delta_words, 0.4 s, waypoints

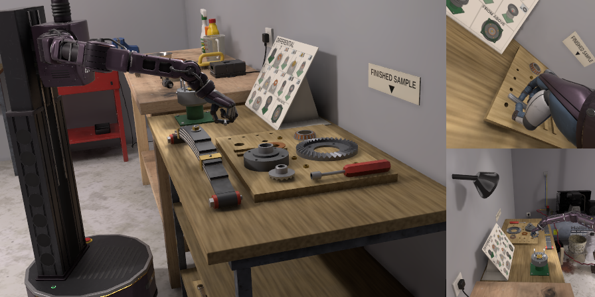R -24 444 1619, 0 100 0, 100 0 0, 0, tips 15 30 90, 15 47 91, 6 37 56, -8 33 50, -18 33 45. Base. Camera 514, -2 31 95, 100 7 0

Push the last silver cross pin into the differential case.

R left 32 up 25 away 88 tipaway 1 ccw 5t501506497i501495497m500501497r500500499l500501498
